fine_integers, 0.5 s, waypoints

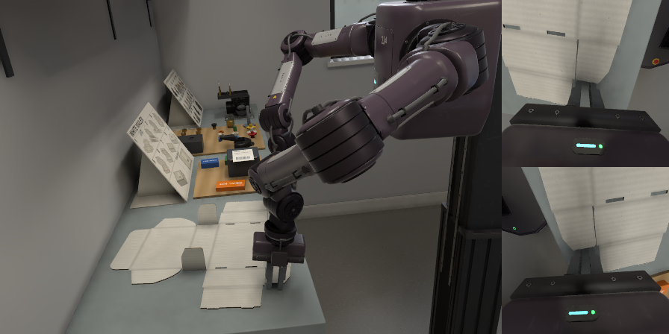R 399 -189 875, 15 -1 -99, 99 -5 15, 14. L 399 185 875, 15 1 -99, -99 -5 -15, 14. Base. Camera 357 945 1476, 9 -92 -38, -99 -6 -8
39915,-18938,87456,21908,20823,1511,1380,39948,18534,87450,-21894,20899,-1467,1430,0,0,0

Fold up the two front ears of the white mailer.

40045,-18258,88665,22728,21298,2163,1404,40053,18019,88717,-22569,21456,-2188,1440,2,2,5
